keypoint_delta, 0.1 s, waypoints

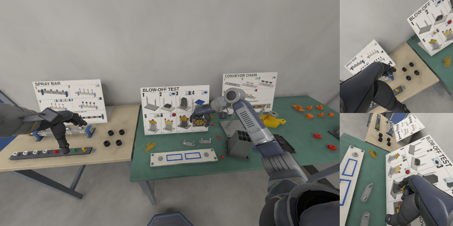R 164 477 436, -1 100 0, -92 -1 40, 47, tips 15 4 124, 15 89 125, 6 44 74, -10 40 66, -22 39 60. L -335 329 243, 0 100 0, 11 0 -99, 96, tips 15 12 123, 21 -106 124, 4 -106 125, -13 -107 122, -28 -104 102. Base. Camera 607, 0 67 74, 100 0 0

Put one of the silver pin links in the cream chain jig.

R521533489501499513501499482t500500500i500500500m500500500l500500498 L500500500499500500499500500 B500500500
